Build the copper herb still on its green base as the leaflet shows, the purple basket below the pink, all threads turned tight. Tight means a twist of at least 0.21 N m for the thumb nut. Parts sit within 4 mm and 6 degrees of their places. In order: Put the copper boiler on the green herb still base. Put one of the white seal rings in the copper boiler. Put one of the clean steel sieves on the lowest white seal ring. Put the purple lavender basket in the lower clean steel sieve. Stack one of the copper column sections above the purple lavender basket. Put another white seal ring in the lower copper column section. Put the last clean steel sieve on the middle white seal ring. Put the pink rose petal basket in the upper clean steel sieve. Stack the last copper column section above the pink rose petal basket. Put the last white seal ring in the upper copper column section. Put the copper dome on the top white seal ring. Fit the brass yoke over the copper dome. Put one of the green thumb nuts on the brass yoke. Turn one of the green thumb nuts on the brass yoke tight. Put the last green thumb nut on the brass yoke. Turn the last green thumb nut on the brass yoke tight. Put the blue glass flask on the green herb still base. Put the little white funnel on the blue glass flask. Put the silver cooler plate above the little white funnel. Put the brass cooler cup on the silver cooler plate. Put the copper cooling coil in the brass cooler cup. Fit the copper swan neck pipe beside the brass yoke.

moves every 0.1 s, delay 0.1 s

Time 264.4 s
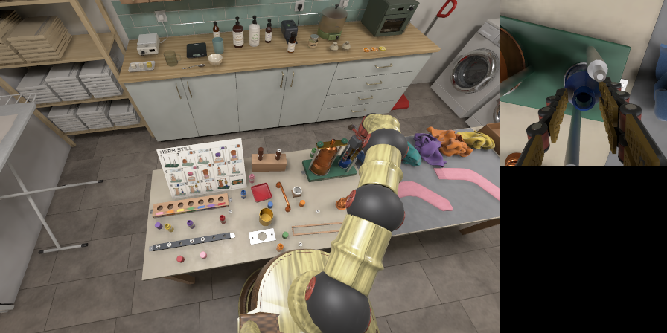C557 R639745427500600500591500541040e596621347

hold
hold
R499488499
R499475498
R500459493
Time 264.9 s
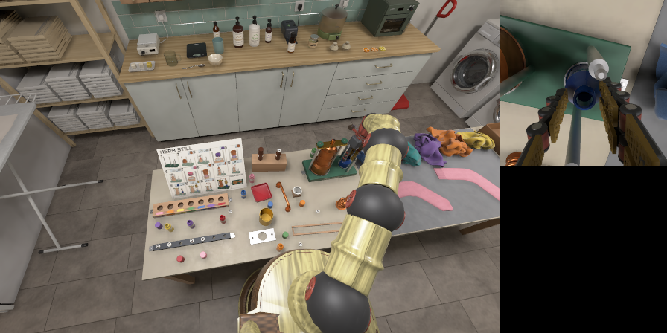C557 R639743427500600500591500541040e596618347

R499452485
R497454477
R492465471
R480482465
